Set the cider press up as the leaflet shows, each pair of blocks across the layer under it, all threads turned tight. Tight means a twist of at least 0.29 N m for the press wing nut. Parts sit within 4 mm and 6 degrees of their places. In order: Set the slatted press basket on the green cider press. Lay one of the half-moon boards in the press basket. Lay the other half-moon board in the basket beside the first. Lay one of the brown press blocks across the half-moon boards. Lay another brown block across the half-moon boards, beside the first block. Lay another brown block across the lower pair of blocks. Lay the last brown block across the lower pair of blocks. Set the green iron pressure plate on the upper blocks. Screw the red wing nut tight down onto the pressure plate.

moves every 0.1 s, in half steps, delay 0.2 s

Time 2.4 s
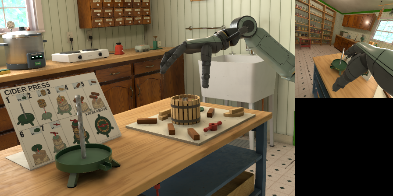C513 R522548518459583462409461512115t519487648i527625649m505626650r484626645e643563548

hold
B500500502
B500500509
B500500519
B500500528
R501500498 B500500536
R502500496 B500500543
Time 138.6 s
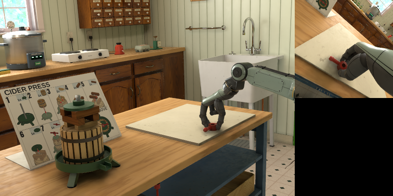C513 R557614595500600500426500567028t519532648i531579650m508578649r487549572e638564513

R496458498i498490497r500501497
R488438493500492500500
R478424484498484499500
R460422472498478499500r500501499
R441426460500472500500
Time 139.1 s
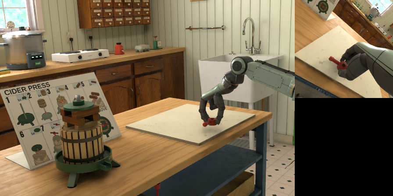C513 R556606595500600501424500565028t519532648i531579650m508578649r487550568e637565514

R429436453500470500500
R423446446497468501500
R417454444497466501500
R414462442500466500500
R415464440499466502500
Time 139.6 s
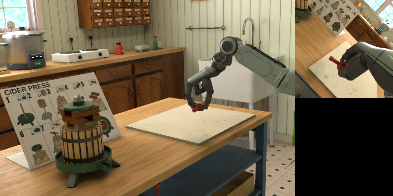C513 R540588584500600500410500544028t519532648i531579650m508578649r487551567e629565524

R415464440497464501500
R415464440497464501500
R415464440499464502500
R414464442499464502500
R414464442497464501500
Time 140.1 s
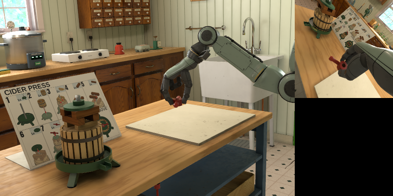C513 R516578568501600500401501513028t519532648i531579650m508578649r487551567e612563533

R415464440497462501500
R415464440499462502500
R416464441499464502500
R415464440499464502500
R415464440499464502500
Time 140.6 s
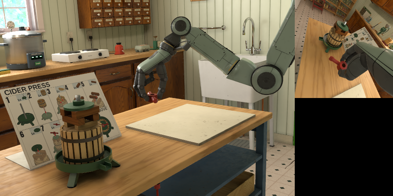C513 R493569552501600500402501478028t519532648i531579650m508578649r487551567e590556538

R415464440497466501500
R416464443497466501500
R416464443499466502500
R416464441498468504500
R418464442498470504500
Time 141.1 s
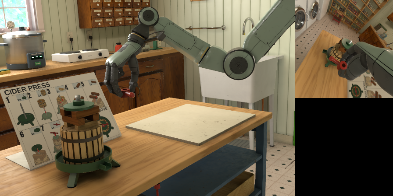C513 R470560536501600500415501447028t519532648i531579650m508578649r487551567e566541538

R427468447499474502500
R435472453499478502500
R442478458499480502500
R448482465498484504500
R452486469498488504500
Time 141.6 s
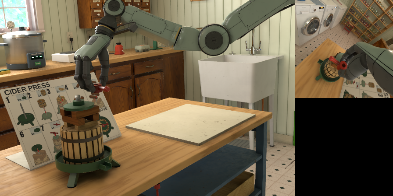C513 R449552522501600500432501426028t519532648i531579650m508578649r487551567e546520536

R464494476499490502500
R477500484
R488504493501498503500
R496502498
hold
